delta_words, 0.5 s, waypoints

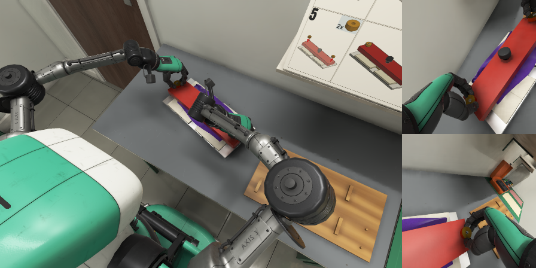R 54 718 349, 0 100 -1, 100 0 -2, 18, tips 10 31 123, 24 65 124, 6 63 124, -10 43 56, -22 42 51. L -162 714 578, 0 100 1, -92 1 -39, 17, tips 22 -30 124, 23 -62 124, 6 -63 125, -10 -42 56, -22 -42 51. Base. Camera 783, -9 89 44, 100 10 0

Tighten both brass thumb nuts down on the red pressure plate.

R up 1 away 1 cw 15 close 18t518527488i497486495m499490496r500500500l501500500 L up 1 cw 10 close 16t485474489i499510497m501512494r500501500l500500500 B500500500
